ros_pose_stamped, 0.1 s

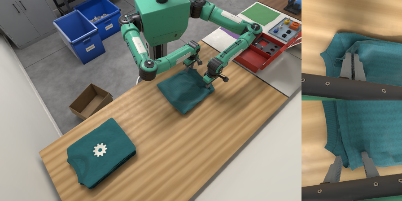R 346 111 851, 0 -1 -100, 37 -93 0, 42. L 544 160 868, 0 0 -100, 36 -93 0, 3. Base. Camera 1130 -369 1900, -51 10 -86, 30 95 -7
right_pose: {position: {x: 0.3464, y: 0.1108, z: 0.8515}, orientation: {x: 0.982, y: 0.190, z: -0.002, w: 0.003}}
right_gripper: {position: 0.0416}
left_pose: {position: {x: 0.5439, y: 0.1598, z: 0.8682}, orientation: {x: -0.983, y: -0.182, z: 0.001, w: 0.001}}
left_gripper: {position: 0.0032}
base: {forward: 0.0000, left: 0.0000, turn_left: 0.000}

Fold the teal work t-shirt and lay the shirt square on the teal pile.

right_pose: {position: {x: 0.3497, y: 0.1131, z: 0.8597}, orientation: {x: 0.982, y: 0.190, z: 0.003, w: 0.001}}
left_pose: {position: {x: 0.5439, y: 0.1599, z: 0.8683}, orientation: {x: -0.983, y: -0.182, z: 0.001, w: 0.001}}
left_gripper: {position: 0.0000}
base: {forward: 0.0001, left: -0.0002, turn_left: 0.000}
